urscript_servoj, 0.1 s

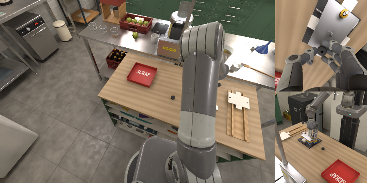R joints -21 45 -42 110 32 50 100, 557 -115 964, 0 0 -100, -95 -32 0, 26, tips 0 -23 174, 30 10 174, 0 26 178, -30 12 174. Torso joints 873. Base. Camera 9 175 1729, 53 14 -84, 26 -97 0
servoj([-0.3651, 0.7864, -0.7412, 1.9261, 0.5530, 0.8682, 1.7519])
rq_move(212)
set_thumb([0.000, -0.023, 0.174])
set_index([0.030, 0.010, 0.174])
set_middle([0.000, 0.026, 0.178])
set_ring([-0.030, 0.012, 0.174])
set_torso([0.873])
set_base([0.000, 0.000, 0.0000])

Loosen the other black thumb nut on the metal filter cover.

servoj([-0.2803, 0.7315, -0.6273, 1.9356, 0.4510, 0.8036, 1.3930])
rq_move(237)
set_thumb([0.000, -0.011, 0.171])
set_index([0.030, 0.013, 0.176])
set_middle([0.000, 0.014, 0.175])
set_ring([-0.030, 0.015, 0.176])
set_base([0.000, 0.000, -0.0004])
